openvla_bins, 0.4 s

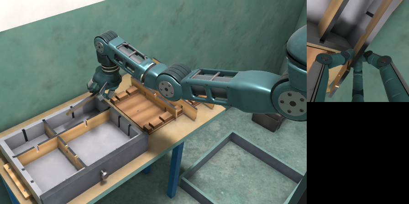R -210 -42 1214, -47 39 79, -63 -77 0, 2, tips 0 -15 152, 5 3 151, -6 3 148. Base. Camera 895, 5 -76 -65

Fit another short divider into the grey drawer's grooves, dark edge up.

127 142 107 113 206 188 46 128 128 128 128 128 128 128 128 128 128 128 128
